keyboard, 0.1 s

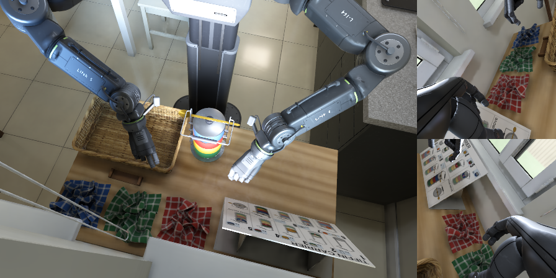R -143 809 322, 0 100 0, 38 0 -92, 52, tips 12 7 104, 20 71 105, 6 72 105, -8 34 56, -18 33 50. L 127 810 266, 0 100 0, 74 0 68, 26, tips 13 -13 105, 13 -66 105, 6 -37 62, -8 -34 56, -18 -33 50. Base. Camera 1069, 4 91 42, 100 -4 0

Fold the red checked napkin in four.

R> f12 L> f12 x1
